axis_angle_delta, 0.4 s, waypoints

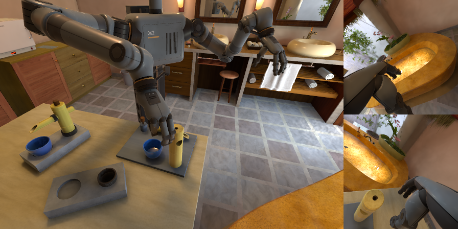R 587 -251 213, 1 0 -100, 100 -3 1, 59, tips 17 9 123, 27 85 124, 6 85 124, -13 40 67. L 501 342 288, 0 0 -100, -100 0 0, 96, tips 17 13 122, 29 -106 123, 6 -107 125, -18 -107 121. Base. Camera 930 -416 553, -70 41 -58, 50 87 1

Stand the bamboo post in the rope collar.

right position: -1.4 6.0 1.3; rotation: 0.00 -0.01 1.00 11.3; gripper: 5.9; thumb: 0.0 0.0 0.0; index: 0.0 0.0 0.0; middle: 0.0 0.0 0.0; ring: 0.0 0.0 -0.1
left position: 0.0 0.0 0.0
base: 0.0 0.0 0.0
